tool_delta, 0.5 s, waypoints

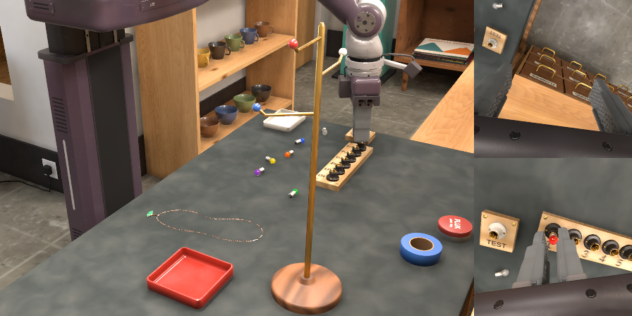R 238 479 1050, 4 100 -2, -6 -1 -100, 15. L 272 324 1264, 0 100 -1, 26 1 97, 94. Camera 526, 0 45 89, 100 1 0

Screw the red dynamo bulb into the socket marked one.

R501501500500501387500 L500500500
